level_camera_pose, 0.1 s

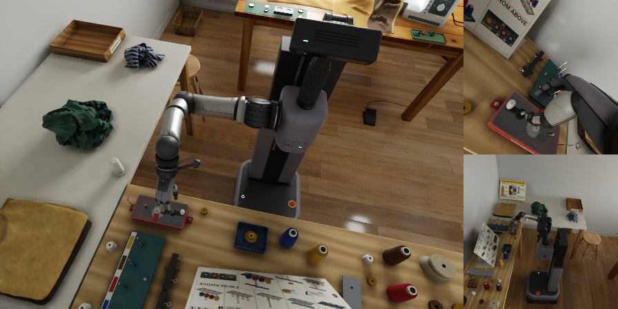R -145 836 352, 12 99 -3, -27 0 -96, 32, tips 13 17 104, 20 62 105, 6 62 105, -8 34 55. Base. Camera 1728, 5 83 55, 100 -6 0
R464709338512599497473500404032t500500500i500500500m500500500r500500500 B500500500

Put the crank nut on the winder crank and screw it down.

R472712340508600499484500401033
